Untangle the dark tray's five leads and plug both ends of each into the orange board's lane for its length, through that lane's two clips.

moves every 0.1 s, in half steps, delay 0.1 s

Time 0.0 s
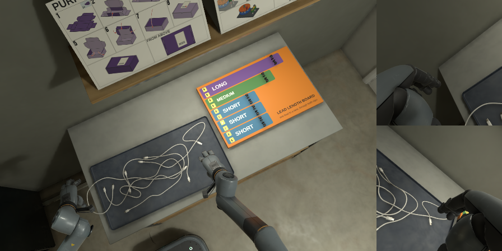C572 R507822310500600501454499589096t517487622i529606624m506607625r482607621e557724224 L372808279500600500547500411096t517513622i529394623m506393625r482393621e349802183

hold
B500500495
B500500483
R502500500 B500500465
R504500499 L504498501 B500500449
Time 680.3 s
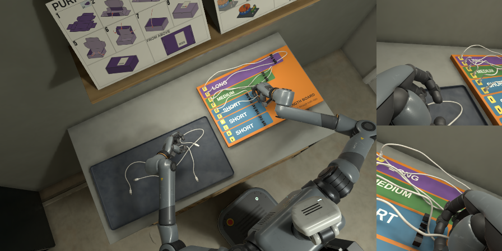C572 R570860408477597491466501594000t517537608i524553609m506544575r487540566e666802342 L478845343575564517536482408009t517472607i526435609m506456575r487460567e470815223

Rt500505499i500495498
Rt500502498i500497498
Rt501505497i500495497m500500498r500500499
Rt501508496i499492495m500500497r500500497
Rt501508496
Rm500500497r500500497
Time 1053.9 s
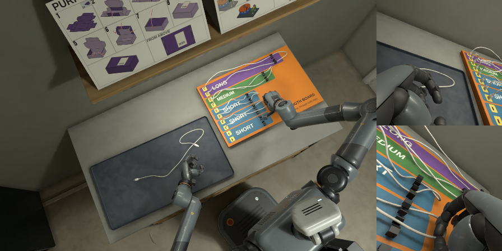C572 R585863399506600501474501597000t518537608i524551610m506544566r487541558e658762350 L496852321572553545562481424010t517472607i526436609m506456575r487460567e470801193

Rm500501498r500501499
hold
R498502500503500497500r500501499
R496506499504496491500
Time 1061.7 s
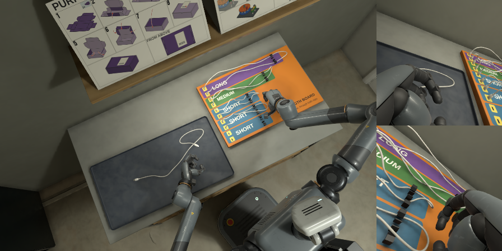C572 R584855397501600501479499598006t517530607i525562609m506544575r487541566e663761347 L496852321572553545562481424010t517472607i526436609m506456575r487460567e470801193

R495514485496520518500t501503499i500496498m500500498r500500498
R498528489t500500501i500501500m500499500r500500499
R499522494500500502500t500499501i500502501m500500501r500500501e490500508
R500508498
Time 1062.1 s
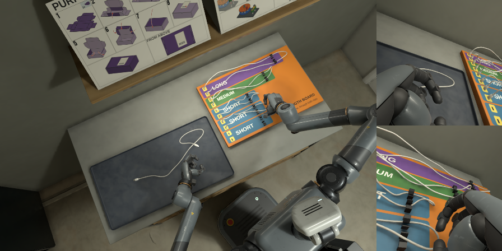C572 R582857394487599500495500600003t518532607i525560608m506544574r487540565e663762347 L496852321572553545562481424010t517472607i526436609m506456575r487460567e470801193

Rt500499500r500500501
hold
R500504500
R494518499
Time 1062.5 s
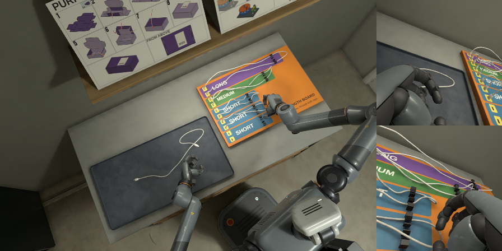C572 R582858393487599499495500600006t517531608i525562609m506544575r487540567e662761347 L496852321572553545562481424010t517472607i526436609m506456575r487460567e470801193

R488530497
R490532498
R496528499
R500516500
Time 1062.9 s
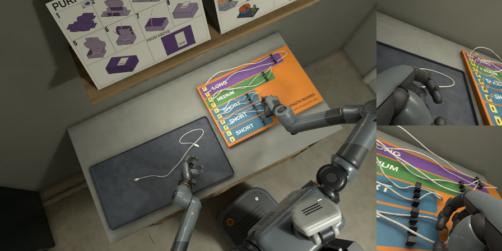C572 R580864393487599499495500600006t517531608i525562609m506544575r487540567e659763350 L496852321572553545562481424010t517472607i526436609m506456575r487460567e470801193

hold
hold
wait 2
R500498500
R500498502
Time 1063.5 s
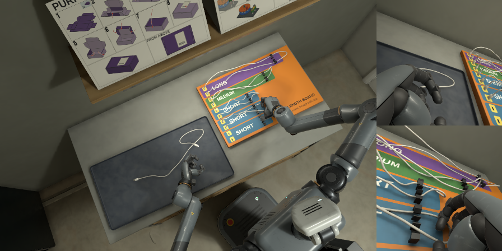C572 R580866393487599499495500600006t517531608i525562609m506544575r487540567e658764351 L496852321572553545562481424010t517472607i526436609m506456575r487460567e470801193

hold
hold
hold
R500498498
R500496498t500503500i500497500
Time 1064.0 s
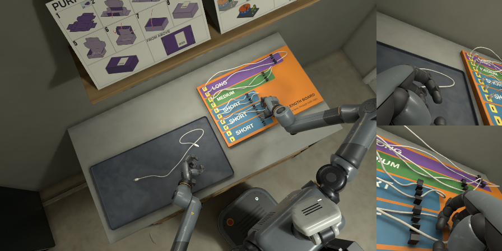C572 R580865393487599499495500600006t517530608i525562609m506544575r487540567e658764351 L496852321572553545562481424010t517472607i526436609m506456575r487460567e470801193

Rt500505500i500495500
Ri500495500
Rt500504500i500494500
Ri500494500
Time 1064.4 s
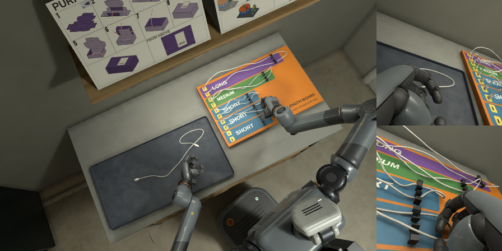C572 R580865393487599499495500600000t517535608i525558609m506544575r487540567e659764351 L496852321572553545562481424010t517472607i526436609m506456575r487460567e470801193

Rt500503500i500494500
Rt500503500i500494499
Rt500504500i500495499
Rt500505499i500495498
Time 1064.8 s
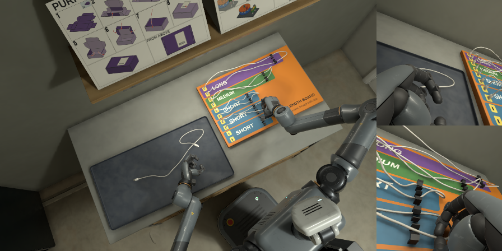C572 R580865393487599499495500600000t517537608i524552610m506544575r487540567e659764351 L496852321572553545562481424010t517472607i526436609m506456575r487460567e470801193

Rt500501499i500499499
Rt500504498i500496497m500500499r500500499
Rt501506496i500493495m500500497r500500497
Rt501508496i499491495
Rm500500497r500500497
Rm500500497r500500497
Rm500500497r500500497
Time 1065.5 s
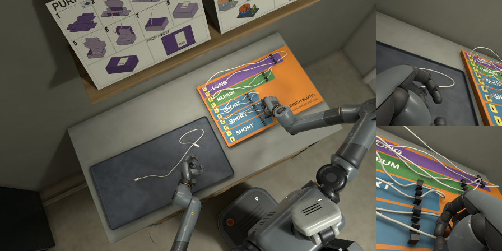C572 R580865393487599499495500600000t518537608i524551610m506544572r487540564e659764351 L496852321572553545562481424010t517472607i526436609m506456575r487460567e470801193

Rm500500497r500500497
R500498500m500500497r500500497
R501488502m500500497
R501478504m500500497r500501497
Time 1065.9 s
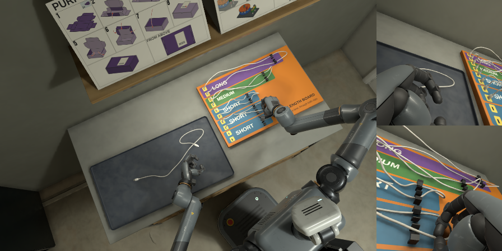C572 R580865393487599499495500600000t518537609i524551610m506544569r487540560e659764351 L496852321572553545562481424010t517472607i526436609m506456575r487460567e470801193

R501484502m500500497
Rm500500497
Rm500501498r500501499
hold
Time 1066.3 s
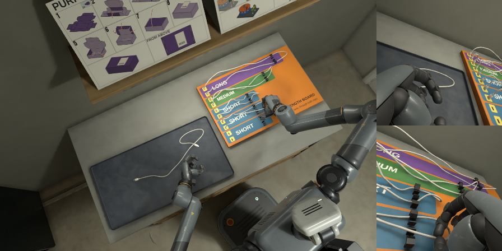C572 R580862394487599499495500600000t518537609i524551610m506544565r487541557e660763349 L496852321572553545562481424010t517472607i526436609m506456575r487460567e470801193

R500500502500500498500r500501499
R503500507502496492500
R507502512501490486500
R508504516502486482500
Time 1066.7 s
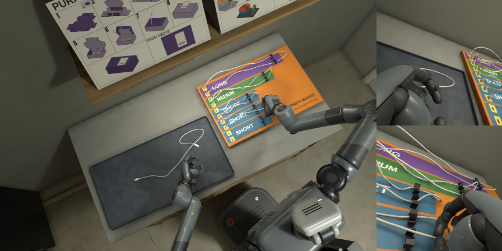C572 R581862394489599500494500600000t518537609i524551610m506545564r486542556e659763350 L496852321572553545562481424010t517472607i526436609m506456575r487460567e470801193

R510506517503486480500
R509506514502488482500
R506504510501490488500
R505500505502494492500
